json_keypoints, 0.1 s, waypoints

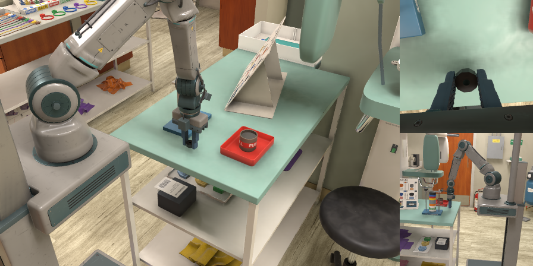R 428 -150 38, 1 0 -100, -2 -100 0, 27. Base. Camera -455 -750 820, 69 44 -57, 54 -84 0
{"arm": {"points": [427.3, -150.4, 158.3, 428.5, -126.5, 38.3, 427.5, -173.9, 38.2]}, "base": [0.0, 0.0, 0.000]}

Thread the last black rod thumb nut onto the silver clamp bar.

{"arm": {"points": [431.4, -136.5, 198.3, 425.1, -118.4, 78.3, 437.0, -154.4, 78.3]}}
